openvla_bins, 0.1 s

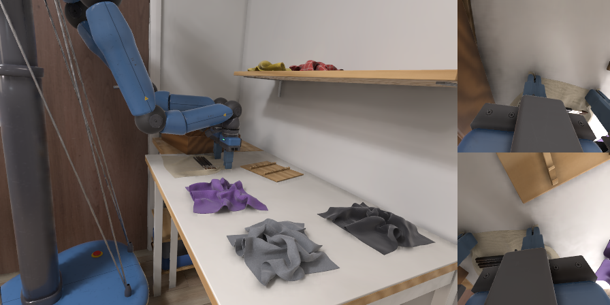R -4 52 1078, -8 96 26, 43 27 -86, 2. L -52 16 1202, -8 96 26, 42 26 -87, 3. Base. Camera 336, 8 -96 -25

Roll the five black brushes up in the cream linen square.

128 128 128 128 128 128 0 128 128 128 128 128 128 4 128 128 128
